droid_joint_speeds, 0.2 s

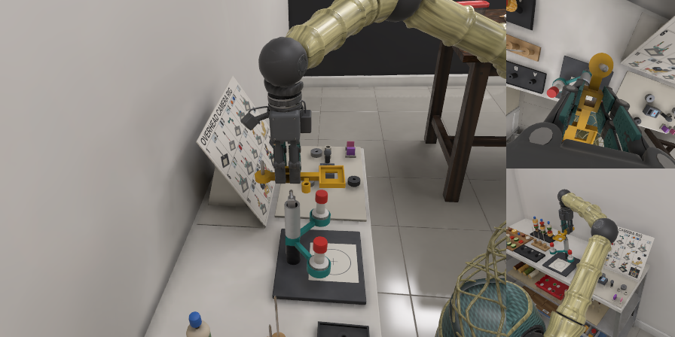R joints 119 -3 72 66 125 86 61, 776 249 1042, -1 0 -100, 2 -100 0, 31. Torso joints 494. Camera 706 971 1529, 16 -82 -55, -99 -14 -8

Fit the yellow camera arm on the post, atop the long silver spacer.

[-0.02, -0.12, -0.02, -0.11, 0.00, 0.02, 0.08, 0.81, 0.000]
